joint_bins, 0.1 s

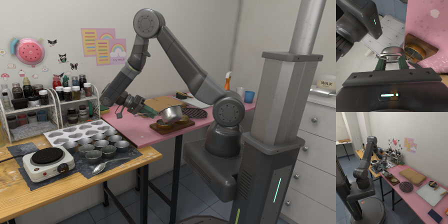R joints -51 55 86 -15 99 -60, 364 189 900, -33 -82 -47, 74 9 -67, 31. Torso joints 440. Base. Camera -545 560 1292, 84 -41 -36, -42 -90 5

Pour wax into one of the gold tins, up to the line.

128 127 129 128 127 129 1 128 128 128 128
